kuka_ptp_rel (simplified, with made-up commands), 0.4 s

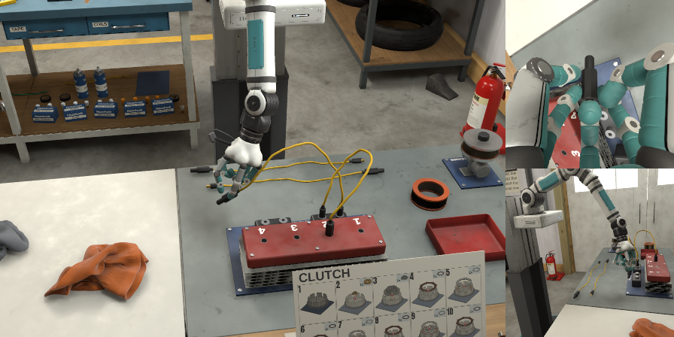R joints 6 59 90 -56 23 -57, 686 -148 162, 25 -35 -90, -14 91 -39, 29, tips 0 -31 147, 26 -8 108, 11 13 152, 12 -17 93, -15 -6 152. Torso joints 924. Base. Camera 1893 -261 1164, -79 11 -61, 14 99 0

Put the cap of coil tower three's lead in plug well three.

PTP_REL {A1 0.75, A2 -0.23, A3 -9.19, A4 37.38, A5 -0.26, A6 -26.84}
GRIP(14.6)
